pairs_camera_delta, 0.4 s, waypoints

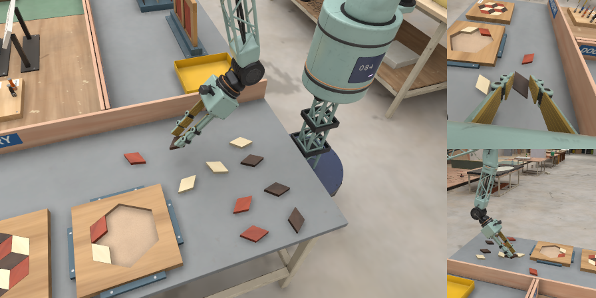R -155 -47 1109, -68 62 39, -31 -73 61, 46. Base. Camera 928, 5 -65 -76

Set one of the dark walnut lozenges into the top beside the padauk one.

position x=-81 y=+88 z=-92 rotation rx=-0.2 ry=+10.0 rz=+11.6 grip=-9 | base forward=+0 left=+0 turn_left=+0.0
